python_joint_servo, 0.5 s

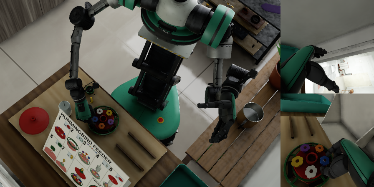R joints 38 42 -55 79 86 -42 -13, 506 -132 71, -17 34 -92, 84 54 4, 21, tips 15 22 124, 15 71 126, 7 44 66, -10 42 58, -22 41 52. L joints 50 23 12 121 24 -88 110, 530 322 673, 83 -55 10, -55 -78 31, 96, tips 15 12 123, 21 -106 124, 4 -106 125, -13 -107 122, -28 -104 102. Torso joints 377. Base. Camera 1011 224 1628, -43 -13 -89, -47 88 10
right.servo_j([0.667, 0.732, -0.964, 1.379, 1.496, -0.733, -0.227])
right.gripper.move(0.021)
right.move_thumb(0.015, 0.022, 0.124)
right.move_index(0.015, 0.071, 0.126)
right.move_middle(0.007, 0.044, 0.066)
right.move_ring(-0.010, 0.042, 0.058)
right.move_little(-0.022, 0.041, 0.052)
left.servo_j([0.880, 0.401, 0.212, 2.105, 0.418, -1.532, 1.921])
left.gripper.move(0.096)
left.move_thumb(0.015, 0.012, 0.123)
left.move_index(0.021, -0.106, 0.124)
left.move_middle(0.004, -0.106, 0.125)
left.move_ring(-0.013, -0.107, 0.122)
left.move_little(-0.028, -0.104, 0.102)
torso.move(0.377)
base.move(0.000, 0.000, 0.000)

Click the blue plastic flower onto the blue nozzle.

right.servo_j([0.681, 0.738, -0.968, 1.389, 1.489, -0.754, -0.206])
right.gripper.move(0.022)
right.move_index(0.015, 0.072, 0.126)
right.move_middle(0.006, 0.043, 0.074)
right.move_ring(-0.010, 0.040, 0.065)
right.move_little(-0.021, 0.039, 0.059)
